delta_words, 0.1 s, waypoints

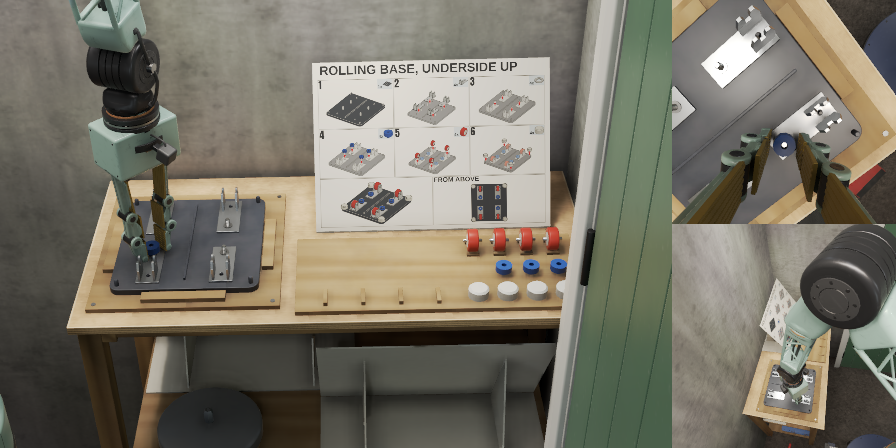R -341 1091 1493, 0 100 0, -73 0 -68, 35. Base. Camera 1145, -1 58 81, 100 2 0

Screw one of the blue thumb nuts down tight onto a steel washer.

R near 1 ccw 38 B500500500
